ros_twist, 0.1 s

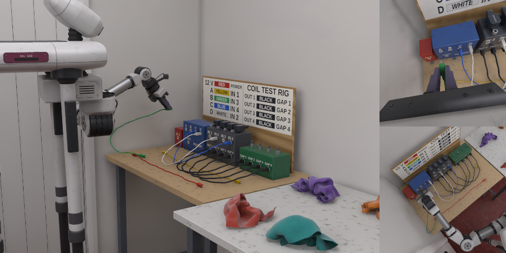R 699 486 239, 62 16 -77, 24 -97 0, 13. Base. Camera -157 -1826 617, 38 90 -19, 92 -39 0

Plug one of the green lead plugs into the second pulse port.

twist: {linear: {x: 0.112, y: -0.038, z: -0.205}, angular: {x: 0.00, y: 0.01, z: -0.10}}
gripper: {position: 0.000}
cmd_vel: {linear: {x: 0.000, y: 0.000}, angular: {z: 0.00}}
